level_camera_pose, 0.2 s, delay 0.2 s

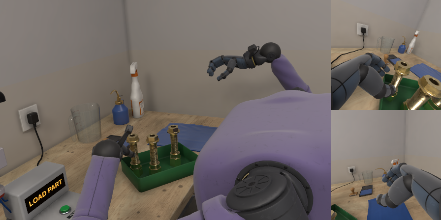R 169 255 1112, -73 63 -25, -51 -28 81, 34, tips 17 17 105, 26 66 107, 7 66 107. L -151 427 866, 48 59 64, 78 3 -62, 35, tips 17 -15 105, 26 -66 107, 7 -66 107. Camera 532, -2 32 95, 100 6 0
R542564528427563475449472581034t500500500i500500500m500500500 L462607466548559564578503438035t500500500i500500500m500500500

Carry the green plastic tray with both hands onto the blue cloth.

R538569526430568477439460568034t500498500i500498500m500498500 L459605462546566560565521427034i500501500m500501500
